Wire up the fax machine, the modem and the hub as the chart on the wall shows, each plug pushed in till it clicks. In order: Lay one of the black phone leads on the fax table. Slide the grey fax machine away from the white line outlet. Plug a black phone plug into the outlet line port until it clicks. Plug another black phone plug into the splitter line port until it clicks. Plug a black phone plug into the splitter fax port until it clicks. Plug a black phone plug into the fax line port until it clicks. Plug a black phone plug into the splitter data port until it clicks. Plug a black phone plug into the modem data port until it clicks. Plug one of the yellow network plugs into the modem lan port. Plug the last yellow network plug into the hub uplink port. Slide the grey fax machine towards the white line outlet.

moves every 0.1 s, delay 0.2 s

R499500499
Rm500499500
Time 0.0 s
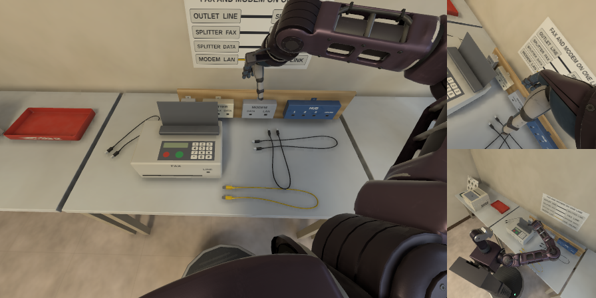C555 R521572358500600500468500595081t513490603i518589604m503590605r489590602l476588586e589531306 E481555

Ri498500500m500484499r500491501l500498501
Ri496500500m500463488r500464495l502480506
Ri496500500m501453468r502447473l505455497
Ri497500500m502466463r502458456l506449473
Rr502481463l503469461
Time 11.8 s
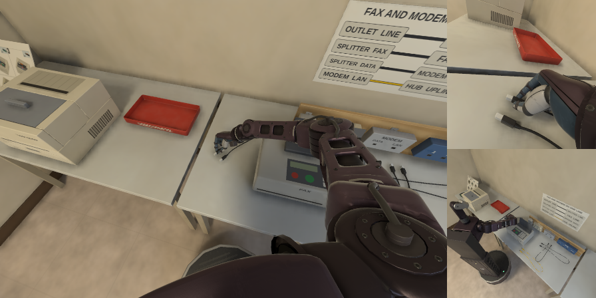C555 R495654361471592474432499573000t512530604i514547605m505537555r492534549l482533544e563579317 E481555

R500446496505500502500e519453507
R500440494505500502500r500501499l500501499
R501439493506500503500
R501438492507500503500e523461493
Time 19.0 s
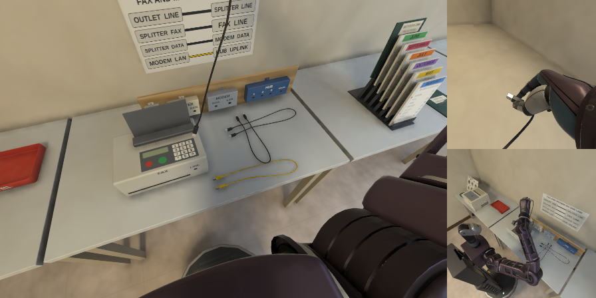C555 R504467339438522575462408496000t512530604i514547605m505538553r491536547l482535542e592519298 E481555

Rt503517493
hold
hold
hold
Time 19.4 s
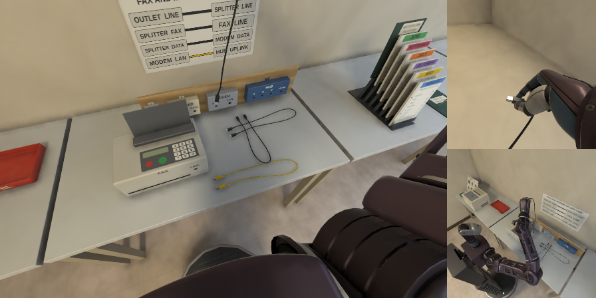C555 R504467339438522575462408496000t510531604i514548606m505538553r491536547l482535542e592519298 E481555

Rt505516494
hold
hold
hold
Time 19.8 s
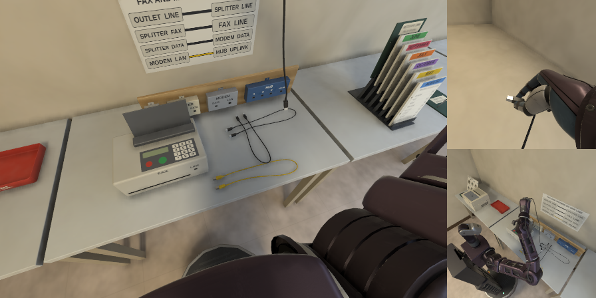C555 R504467339438522575462408496000t511531604i514548606m505538553r491536547l482535542e592519298 E481555

hold
hold
R498506501
R496513502499500500500
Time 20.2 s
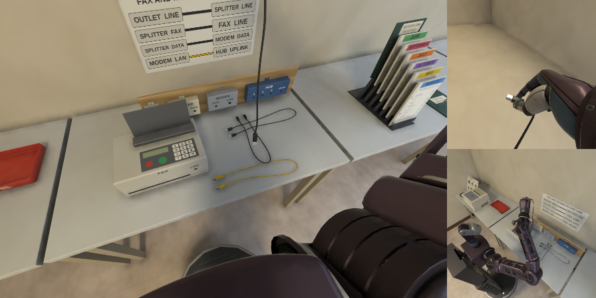C555 R504467339438522575462408496000t513531604i514548606m505538553r491536547l482535542e592519298 E481555

R493524504498501500500
R491532506497501500500
R489542509496502500500
R489549511496502500500
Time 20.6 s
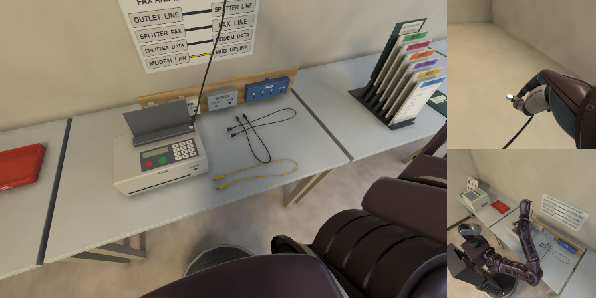C555 R503473340439523575462408498000t513531604i514548606m505538553r491536547l482535542e593521299 E481555

R490553511495502500500
R493554511495502500500
R498554512494503500500
R503554512493503500500e510521493
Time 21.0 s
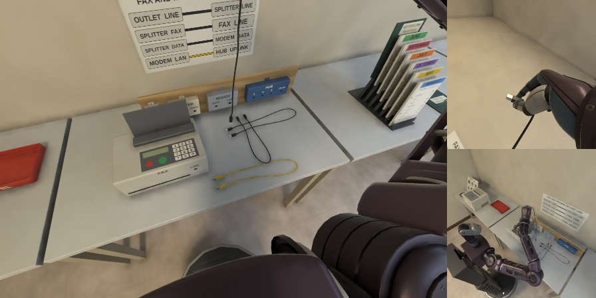C555 R500491344440527575462407504000t513531604i514548606m505538553r491536547l482535542e594529301 E481555

R511552513492503501500
R518550513492503501500
R525546513491504500500
R531543512491504500500
